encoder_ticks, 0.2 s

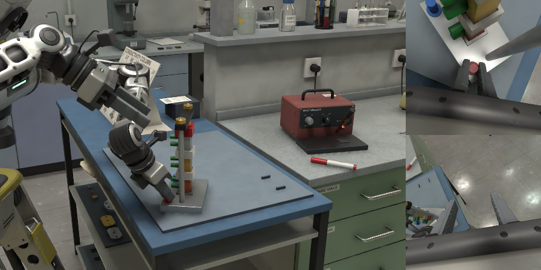R joints 122 72 -94 129 -104 70 52, 459 -242 343, 77 13 -62, 17 -99 0, 58. L joints 84 1 -104 87 -120 97 132, 462 4 51, 39 35 -85, 68 -73 1, 14. Torso joints 432. Base. Camera 627 -1059 607, -6 94 -34, 100 7 0
3438,2872,984,3519,860,2849,2638,58,3005,2059,869,3034,687,3149,3546,14,432,0,0,2048

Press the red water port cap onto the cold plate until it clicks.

3438,2873,984,3519,860,2849,2638,58,3005,2059,869,3034,687,3149,3546,25,432,0,0,2048
